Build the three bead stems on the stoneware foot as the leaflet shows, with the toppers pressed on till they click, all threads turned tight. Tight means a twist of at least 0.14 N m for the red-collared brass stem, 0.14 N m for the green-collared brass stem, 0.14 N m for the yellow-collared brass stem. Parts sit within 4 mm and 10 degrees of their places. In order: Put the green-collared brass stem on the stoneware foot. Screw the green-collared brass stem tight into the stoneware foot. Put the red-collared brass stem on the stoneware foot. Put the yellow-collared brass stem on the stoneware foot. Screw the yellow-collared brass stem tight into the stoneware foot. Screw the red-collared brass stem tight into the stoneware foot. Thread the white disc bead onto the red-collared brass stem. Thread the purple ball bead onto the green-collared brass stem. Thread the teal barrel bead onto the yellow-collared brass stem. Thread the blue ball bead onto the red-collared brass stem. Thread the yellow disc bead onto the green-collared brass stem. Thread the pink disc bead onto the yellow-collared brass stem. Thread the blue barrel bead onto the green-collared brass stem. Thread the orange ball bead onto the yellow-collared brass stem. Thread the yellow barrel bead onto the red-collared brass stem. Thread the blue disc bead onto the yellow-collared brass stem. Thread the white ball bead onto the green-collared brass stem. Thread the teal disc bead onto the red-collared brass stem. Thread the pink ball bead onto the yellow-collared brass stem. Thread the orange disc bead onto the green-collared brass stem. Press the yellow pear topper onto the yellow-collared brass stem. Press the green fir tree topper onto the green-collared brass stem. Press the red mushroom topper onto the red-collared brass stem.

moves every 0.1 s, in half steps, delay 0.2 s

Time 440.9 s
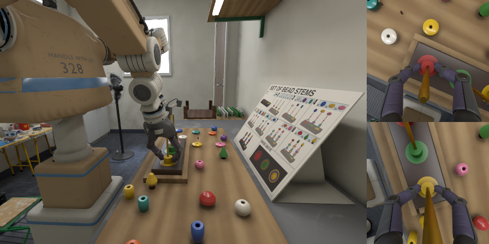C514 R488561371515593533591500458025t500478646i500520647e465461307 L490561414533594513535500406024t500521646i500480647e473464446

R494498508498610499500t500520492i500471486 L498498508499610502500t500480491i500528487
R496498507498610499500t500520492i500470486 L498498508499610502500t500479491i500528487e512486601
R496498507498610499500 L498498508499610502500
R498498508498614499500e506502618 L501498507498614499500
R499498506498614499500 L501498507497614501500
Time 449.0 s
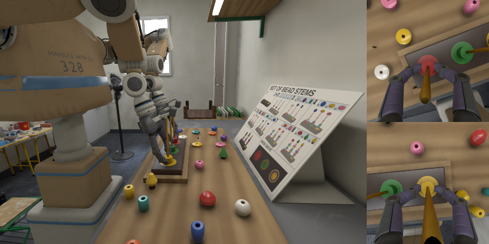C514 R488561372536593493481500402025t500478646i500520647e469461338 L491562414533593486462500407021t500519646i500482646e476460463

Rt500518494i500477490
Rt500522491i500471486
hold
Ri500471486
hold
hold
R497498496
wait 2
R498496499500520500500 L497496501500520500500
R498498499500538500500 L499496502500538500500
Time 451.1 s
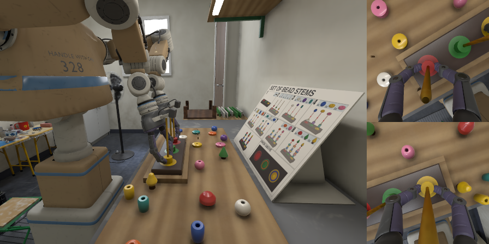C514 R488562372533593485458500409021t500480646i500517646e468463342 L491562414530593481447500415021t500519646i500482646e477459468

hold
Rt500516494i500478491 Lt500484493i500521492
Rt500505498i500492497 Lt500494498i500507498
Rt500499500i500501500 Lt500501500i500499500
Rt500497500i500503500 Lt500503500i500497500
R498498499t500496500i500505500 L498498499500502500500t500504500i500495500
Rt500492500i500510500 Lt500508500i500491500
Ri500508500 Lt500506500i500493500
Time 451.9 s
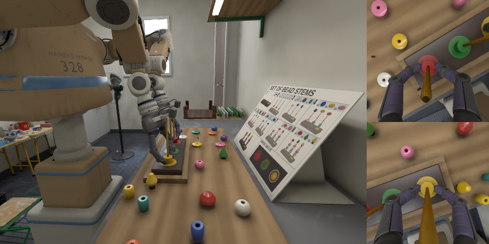C514 R488562372532593485457500410025t500478646i500519646e468463342 L491561415530593481447500415025t500522646i500480646e477459468

Rt500497500i500505500 Lt500503500
hold
R498496499 L496496498
R498490499 L496490498
R496468498 L497470501
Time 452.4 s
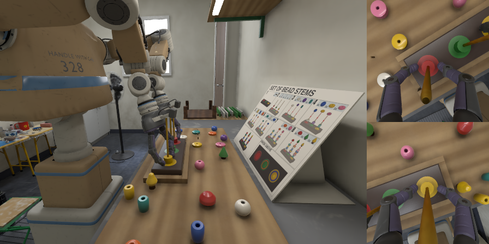C514 R488562372532593485457500410040t500471646i500528646e468463342 L491562414530593481446500416040t500529646i500472646e477459468

R496440500e493452496 L497446501
R497408501e482412495 L498418499
R498388499e473398491 L498398499
R505386494e465398484 L497386501
R513406484500498500500i500499500e468422474 L499392506t500506500i500494500
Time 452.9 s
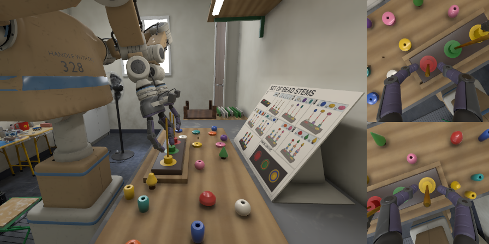C514 R488547372533593485457500410040t500471646i500528646e466453341 L491549414530593480446500416040t500528646i500472646e475452470

R525442457500492500500t500504499i500494499e482454448 L504420522t500507500i500493500
R531478424500484500500t500501500i500499500 L511452544500498500500
R525512396498472499500t500504499i500495499 L520492569498496499500
R509538383499464497500t500500501i500502501 L522528586499496497500
R488558385499460497500 L521554590499494497500
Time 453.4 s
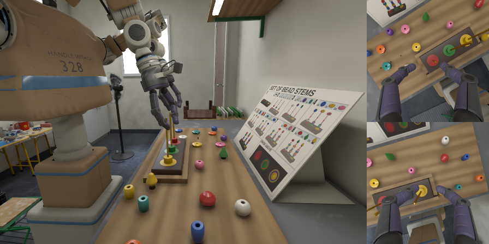C514 R494532360534593488465501406035t500473646i500525646e460435330 L492528421531593480447500415052t500535646i500466646e468436480

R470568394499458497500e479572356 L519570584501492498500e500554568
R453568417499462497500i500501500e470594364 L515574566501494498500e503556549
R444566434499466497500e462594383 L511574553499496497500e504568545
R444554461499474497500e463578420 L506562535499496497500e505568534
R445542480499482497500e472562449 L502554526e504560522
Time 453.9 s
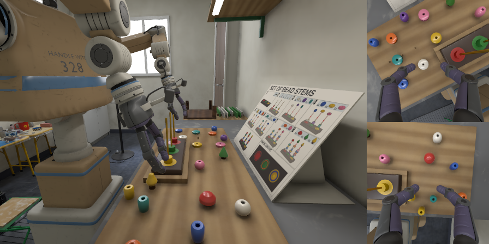C514 R488548335538592500500501400037t500473646i500526647e456449294 L498545442533593481451500413053t500535646i500465646e468447499

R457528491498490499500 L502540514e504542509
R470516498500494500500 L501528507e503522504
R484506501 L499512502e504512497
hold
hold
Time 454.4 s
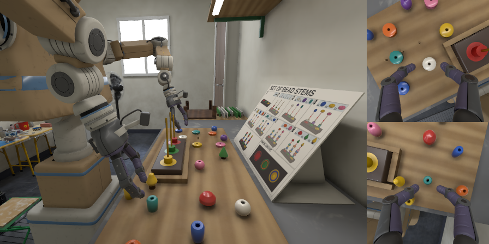C514 R477557330539592505512500401037t500473646i500526647e450463281 L499557447534592482452500412053t500535646i500465646e468459504

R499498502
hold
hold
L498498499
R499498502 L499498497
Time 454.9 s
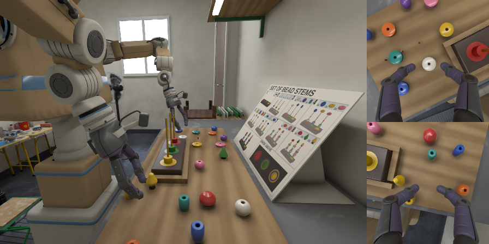C514 R477557331539592505512500401037t500473646i500526647e450463281 L499557447534592482452500412053t500535646i500465646e469460504

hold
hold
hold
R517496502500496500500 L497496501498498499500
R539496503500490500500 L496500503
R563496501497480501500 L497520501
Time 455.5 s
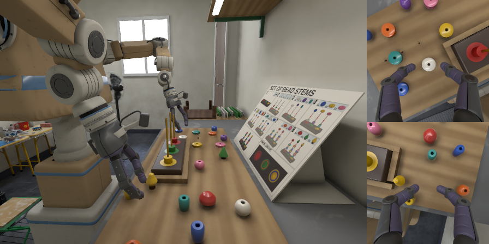C514 R478557331539592505512500401037t500473646i500526647e450463281 L499557446534592481452500412053t500535646i500465646e469460504

R576498502500472500500 L498542499
R574496501501472498500 L497552501e504552500
R562496499501476498500 L497548501t500495500i500505500e501552503
R543494500500482500500 L496534503e500536500
R529494501501490498500 L497518501501500498500t500495500e501522498
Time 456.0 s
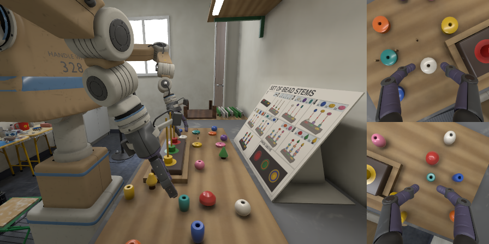C514 R495557331537592512531500405037t500473646i500526647e449464280 L499566446534592481453499412053t500535646i500466646e469467504

L496512500t500495500i500505500e503514499
R502496501 L498502499t500495500
Lt500495500i500504500
L499500502t500495500i500499500
Lt500497499i500504499
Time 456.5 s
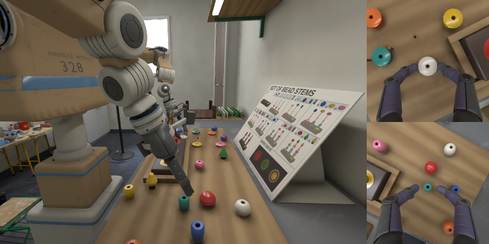C514 R500557331536592515537500407037t500473646i500526647e449464281 L499570446535592481453500412040t500528646i500472646e470472504

L499498502t500494498i500510498
L499484502t500490497i500516496
L498462499
L496432491t500492498i500510498
L491412482t500495499i500506499
L487400464i500507499
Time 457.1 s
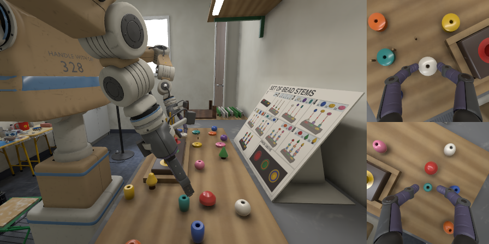C514 R501557331536592515537500407037t500473646i500526647e449464281 L499565446535592482453500412036t500526646i500474646e469470504

R498498499 L484394449t500494499i500509498e508418450
L480402435t500493498i500511497
L476410424t500492498i500512497
L476430424t500491497i500514496
L479446428t500490497i500515496
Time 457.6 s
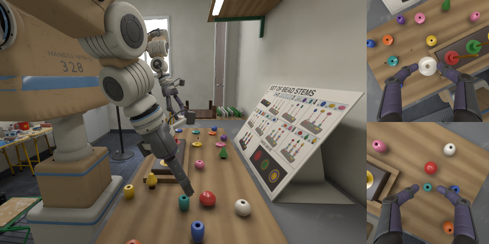C514 R501557331536592515537500407037t500473646i500526647e449464281 L496540433535592481453500412037t500526646i500473646e470452496

L480466440
L484478449
L488486462t500494498i500511497
L491492475t500496499i500507498
L493496487
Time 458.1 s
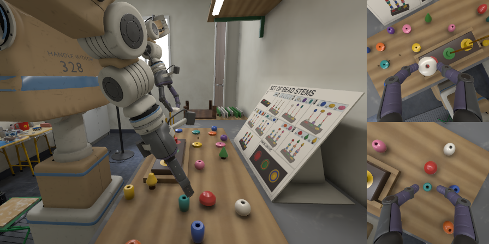C514 R500557331536592515537500407037t500473646i500526647e449464281 L491530417535592482453500412036t500526646i500473646e471442478

hold
hold
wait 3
L497498505
hold
L498498504
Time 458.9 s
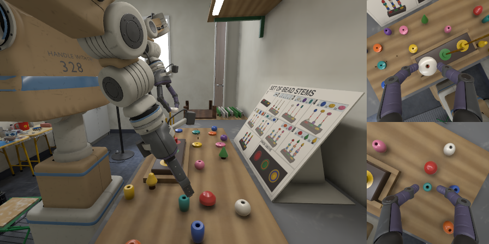C514 R500557331537592515537500407037t500473646i500526647e449464281 L490530414535592482453500412037t500527646i500473646e471441474

hold
hold
L497504501
L496512503
L496520503
L496524503
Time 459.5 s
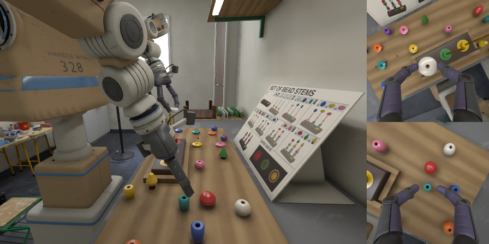C514 R500557331537592515537500407037t500473646i500526647e449464281 L490530414535592482453500412037t500527646i500473646e471442474

L499536502
L499552502
L499570502e515548488
L498580504
L496570503
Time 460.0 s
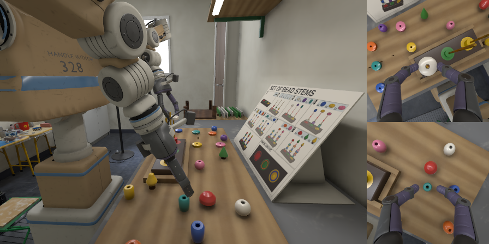C514 R500557331537592515537500407037t500473646i500526647e449464281 L490539414534592482453500412037t500527646i500473646e474448473

L496550503t500496499i500506499
L496530503t500499500i500502500
L496518503t500501500i500499500
L499508502t500503500i500497500
L499500502t500505500i500495500
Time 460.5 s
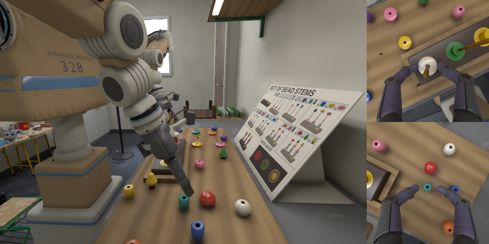C514 R500557331537592515537500407037t500473646i500526647e449464281 L490556414535592482453500412038t500527646i500473647e477461470

L497474501t500506500i500494500
L497442501i500496500
L496410503
L501394503
L516406508
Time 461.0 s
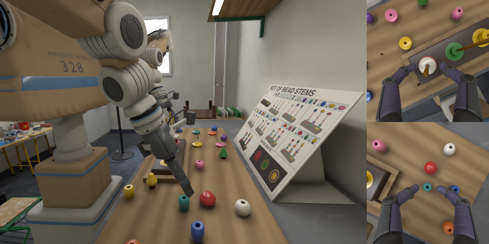C514 R501557331536592515537500407037t500473646i500526647e449464281 L490552414535592482453500412050t500534646i500467647e476457471

L538432518t500499500i500501500
L569472532500502500500t500496499i500506499
L591510541500504500500t500497500i500502500e502520544
L605538546500506500500t500496499i500505499
L609552546498506499500t500500501i500499500
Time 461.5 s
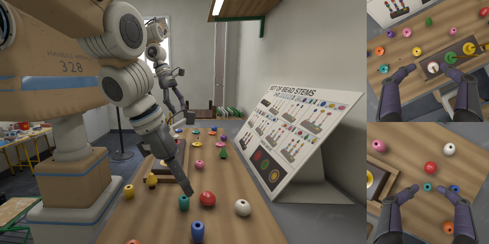C514 R500557331537592515537500407037t500473646i500526647e449464281 L499533418535592481452500412049t500533646i500468646e472445479

L608560548498506499500t500501500
L605562549501506498500i500498501
L595556543499506497500
L584548537499504497500
L572538531
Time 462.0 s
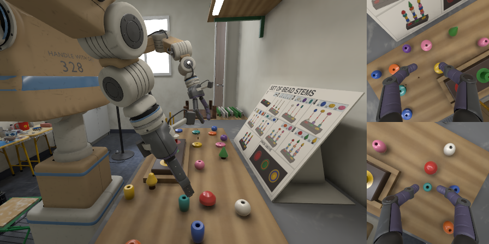C514 R501557331537592515537500407037t500473646i500526647e449464280 L527546429532592480448499415046t500532646i500469646e475457484

L559528524499502497500
L543518518
L526510511501502498500
L512502507
L501500503501500498500
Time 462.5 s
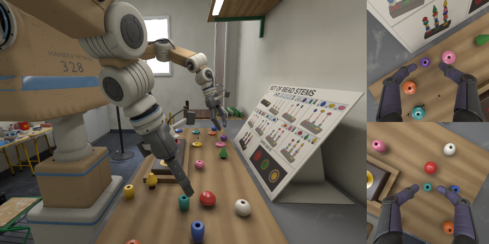C514 R501557331537592515537500407037t500473646i500526647e449464280 L545556437532592478446499416047t500532646i500469647e477468477

hold
hold
hold
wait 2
L495496502
hold
